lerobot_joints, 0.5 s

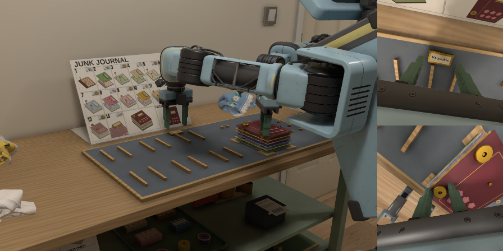R joints 123 -2 -94 100 92 -85 -136, 368 96 83, 0 0 -100, 85 -53 0, 32. L joints 123 26 -105 57 -80 81 -153, 655 244 54, -2 0 -100, -6 -100 0, 62. Torso joints 369. Base. Camera -486 1040 514, 76 -57 -32, -59 -81 3
{"right_j1.pos": 123.0, "right_j2.pos": -2.3, "right_j3.pos": -94.2, "right_j4.pos": 99.8, "right_j5.pos": 92.4, "right_j6.pos": -85.4, "right_j7.pos": -136.0, "right_grip.pos": 29, "left_j1.pos": 123.0, "left_j2.pos": 25.9, "left_j3.pos": -105.0, "left_j4.pos": 57.5, "left_j5.pos": -79.7, "left_j6.pos": 81.4, "left_j7.pos": -153.1, "left_grip.pos": 57, "t1.pos": 368.9, "forward.pos": 0.0, "left.pos": 0.0, "turn_left.pos": 0.0}

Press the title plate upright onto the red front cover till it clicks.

{"right_j1.pos": 123.0, "right_j2.pos": -2.3, "right_j3.pos": -94.2, "right_j4.pos": 99.8, "right_j5.pos": 92.4, "right_j6.pos": -85.4, "right_j7.pos": -136.0, "right_grip.pos": 0, "left_j1.pos": 123.0, "left_j2.pos": 25.9, "left_j3.pos": -104.9, "left_j4.pos": 57.4, "left_j5.pos": -79.7, "left_j6.pos": 81.4, "left_j7.pos": -153.1, "left_grip.pos": 57, "t1.pos": 368.9, "forward.pos": 0.0, "left.pos": 0.0, "turn_left.pos": 0.0}
